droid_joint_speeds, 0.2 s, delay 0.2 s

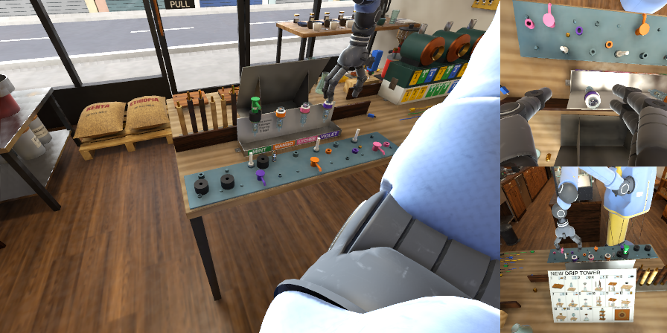R joints 0 125 -29 85 -63 41 20, 473 -936 996, 2 5 -100, 42 90 6, 107, tips 0 -69 177, 15 60 178, -15 60 178. Torso joints 550. Base. Camera 113 -68 1374, 54 -52 -66, -70 -71 0

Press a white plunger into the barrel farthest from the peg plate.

[0.27, -0.04, -0.31, 0.08, 0.05, -0.04, -0.09, 0.50, 0.000, 0.027, -0.003, 0.000, -0.037, 0.000, 0.000, -0.039, 0.000, 0.000, 0.000, 0.000, 0.00]
